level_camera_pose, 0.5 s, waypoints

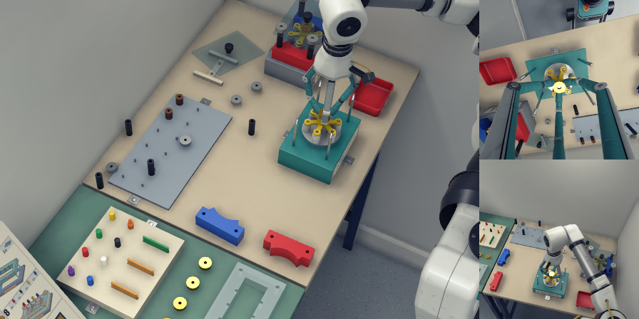R 236 1323 1137, 0 100 0, -93 0 -36, 20, tips 0 -16 199, 14 8 199, -14 8 199. Base. Camera 1439, 3 80 60, 100 -4 0
R559831534500600500407500464020t500500500i500500500m500500500 B500500500

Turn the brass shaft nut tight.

R559831534500600500412500452023t500498500i501501500m499501500
